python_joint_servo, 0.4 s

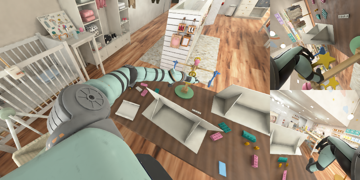R joints 10 55 -23 117 9 -50 101, 510 -297 280, 58 27 -77, 80 -34 49, 23, tips 14 15 91, 13 64 91, 5 36 62. L joints 54 46 -63 58 -31 1 32, 704 283 238, 86 27 -43, -31 95 -1, 23, tips 13 -15 91, 14 -63 91, 6 -36 62. Torso joints 337. Base. Head 52 46. Camera 64 63 747, 40 55 -74, 79 -61 -3
right.servo_j([0.167, 0.969, -0.399, 2.042, 0.162, -0.867, 1.761])
right.gripper.move(0.023)
right.move_thumb(0.014, 0.015, 0.091)
right.move_index(0.013, 0.064, 0.091)
right.move_middle(0.005, 0.036, 0.062)
left.servo_j([0.944, 0.804, -1.108, 1.018, -0.542, 0.014, 0.561])
left.gripper.move(0.023)
left.move_thumb(0.013, -0.015, 0.091)
left.move_index(0.014, -0.063, 0.091)
left.move_middle(0.006, -0.036, 0.062)
torso.move(0.337)
base.move(0.000, 0.000, 0.000)
head.move(0.910, 0.802)

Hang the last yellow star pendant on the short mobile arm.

left.servo_j([0.946, 0.817, -1.120, 1.040, -0.533, 0.000, 0.571])
left.move_thumb(0.013, -0.014, 0.091)
left.move_index(0.014, -0.064, 0.091)
